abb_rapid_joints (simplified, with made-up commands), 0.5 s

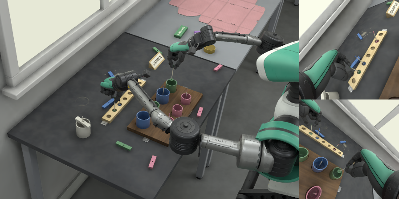R joints 93 53 -66 107 56 -80 52, 609 -188 149, 9 1 -100, 100 -1 9, 0, tips 15 40 125, 16 55 126, 7 44 72, -10 40 64, -21 39 58. L joints 102 18 -86 50 85 -50 2, 756 63 82, 7 -4 -100, -86 50 -8, 6, tips 15 -32 124, 15 -62 125, 7 -43 74, -10 -40 66, -22 -39 60. Torso joints 156. Base. Camera 88 1191 1191, 31 -70 -65, -89 -46 7
T_ROB_R: MoveAbsJ [93.4,52.7,-65.9,107.5,55.5,-80.4,51.8], v10, fine, tool0;
T_ROB_R: g_MoveTo 0.0;
T_ROB_R: Set_thumb [14.7,40.3,124.6];
T_ROB_R: Set_index [16.1,55.1,125.6];
T_ROB_R: Set_middle [6.6,43.5,71.8];
T_ROB_R: Set_ring [-9.6,40.4,63.9];
T_ROB_R: Set_little [-21.3,39.4,58.0];
T_ROB_L: MoveAbsJ [102.3,18.2,-85.6,50.2,85.1,-50.2,2.1], v10, fine, tool0;
T_ROB_L: g_MoveTo 5.7;
T_ROB_L: Set_thumb [14.7,-31.7,124.3];
T_ROB_L: Set_index [15.4,-61.5,125.4];
T_ROB_L: Set_middle [6.5,-43.3,73.9];
T_ROB_L: Set_ring [-10.1,-40.1,66.0];
T_ROB_L: Set_little [-21.6,-39.1,59.6];
Set_torso [156.5];
Set_base [0.0,0.0,0.0];

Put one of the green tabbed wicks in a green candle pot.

T_ROB_R: MoveAbsJ [88.9,53.0,-67.9,108.2,51.2,-77.4,53.4], v100, fine, tool0;
T_ROB_R: Set_thumb [15.0,42.7,123.9];
T_ROB_R: Set_index [16.3,52.8,124.8];
T_ROB_R: Set_middle [6.6,43.5,71.6];
T_ROB_R: Set_ring [-9.7,40.5,63.7];
T_ROB_R: Set_little [-21.0,39.4,58.2];
T_ROB_L: MoveAbsJ [102.3,18.3,-85.6,50.2,85.1,-50.2,2.2], v10, fine, tool0;
T_ROB_L: g_MoveTo 5.8;
T_ROB_L: Set_thumb [14.7,-31.8,124.3];
T_ROB_L: Set_index [15.2,-62.7,125.2];
T_ROB_L: Set_middle [6.5,-43.2,73.8];
T_ROB_L: Set_ring [-10.1,-40.1,66.1];
T_ROB_L: Set_little [-21.3,-39.1,59.6];
Set_base [0.1,-0.1,0.0];
